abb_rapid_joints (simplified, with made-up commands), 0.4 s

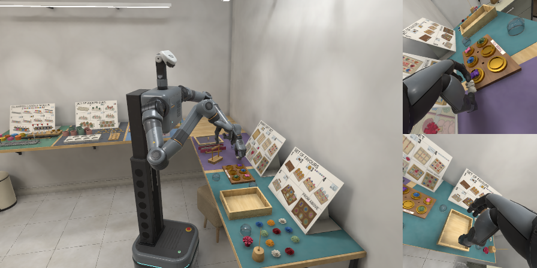R joints 18 48 -12 144 42 -101 40, 469 -190 352, -1 -1 -100, 98 20 -1, 63, tips 17 7 124, 27 86 125, 6 86 125, -13 40 66. L joints 37 70 -70 105 80 -26 -21, 516 228 55, 1 0 -100, -55 84 0, 14, tips 17 -24 108, 26 -65 109, 6 -44 65, -13 -42 58. Torso joints 786. Base. Camera 652 -1449 871, -23 91 -35, 97 24 -1
T_ROB_R: MoveAbsJ [17.8,47.7,-12.5,143.8,41.7,-100.6,39.9], v10, fine, tool0;
T_ROB_R: g_MoveTo 62.6;
T_ROB_R: Set_thumb [17.2,7.2,123.6];
T_ROB_R: Set_index [27.2,86.3,124.7];
T_ROB_R: Set_middle [5.6,86.3,124.8];
T_ROB_R: Set_ring [-13.1,39.9,66.3];
T_ROB_L: MoveAbsJ [36.9,70.4,-70.0,104.6,80.4,-25.8,-21.4], v10, fine, tool0;
T_ROB_L: g_MoveTo 14.0;
T_ROB_L: Set_thumb [17.4,-24.3,108.0];
T_ROB_L: Set_index [25.6,-65.4,108.8];
T_ROB_L: Set_middle [5.6,-44.1,65.3];
T_ROB_L: Set_ring [-13.4,-41.9,58.1];
Set_torso [786.2];
Set_base [0.0,0.0,0.0];

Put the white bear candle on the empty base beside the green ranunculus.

T_ROB_R: MoveAbsJ [17.8,47.7,-12.4,143.8,41.8,-100.5,39.8], v10, fine, tool0;
T_ROB_R: Set_thumb [17.1,7.4,123.6];
T_ROB_R: Set_index [27.3,87.0,124.7];
T_ROB_R: Set_middle [5.6,85.9,125.0];
T_ROB_R: Set_ring [-13.3,39.9,66.4];
T_ROB_L: MoveAbsJ [40.9,65.1,-68.0,100.2,97.3,-37.1,-48.0], v100, fine, tool0;
T_ROB_L: g_MoveTo 10.5;
T_ROB_L: Set_thumb [18.1,-25.8,106.4];
T_ROB_L: Set_index [25.7,-62.2,107.6];
T_ROB_L: Set_middle [5.6,-44.1,65.2];
T_ROB_L: Set_ring [-13.3,-41.6,58.3];
